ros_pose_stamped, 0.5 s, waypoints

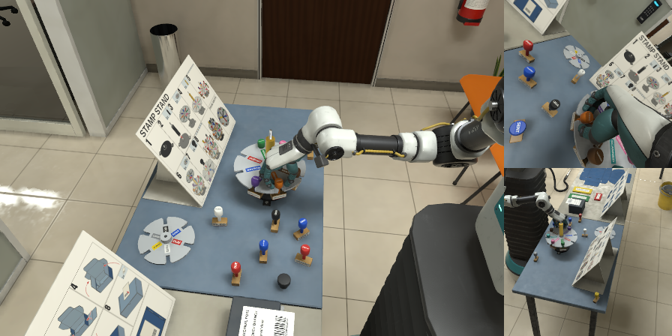R 410 -355 114, 1 -1 -100, 99 15 1, 26, tips 15 25 124, 23 67 125, 6 67 124, -10 40 65, -21 39 59. Base. Camera 371 357 888, 11 -70 -71, -99 -14 -1
pose: {position: {x: 0.4099, y: -0.3547, z: 0.1143}, orientation: {x: 0.652, y: 0.758, z: -0.002, w: 0.007}}
gripper: {position: 0.0262}
thumb: {thumb_x: 0.0154, thumb_y: 0.0254, thumb_z: 0.1235}
index: {index_x: 0.0234, index_y: 0.0667, index_z: 0.1247}
middle: {middle_x: 0.0064, middle_y: 0.0666, middle_z: 0.1240}
ring: {ring_x: -0.0098, ring_y: 0.0402, ring_z: 0.0652}
little: {little_x: -0.0211, little_y: 0.0391, little_z: 0.0587}
base: {forward: 0.0000, left: 0.0000, turn_left: 0.000}

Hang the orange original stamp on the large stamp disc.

pose: {position: {x: 0.4127, y: -0.3392, z: 0.1443}, orientation: {x: 0.652, y: 0.758, z: -0.002, w: 0.007}}
gripper: {position: 0.0294}
thumb: {thumb_x: 0.0150, thumb_y: 0.0237, thumb_z: 0.1238}
index: {index_x: 0.0236, index_y: 0.0702, index_z: 0.1249}
middle: {middle_x: 0.0059, middle_y: 0.0704, middle_z: 0.1249}
ring: {ring_x: -0.0099, ring_y: 0.0404, ring_z: 0.0638}
little: {little_x: -0.0209, little_y: 0.0396, little_z: 0.0588}
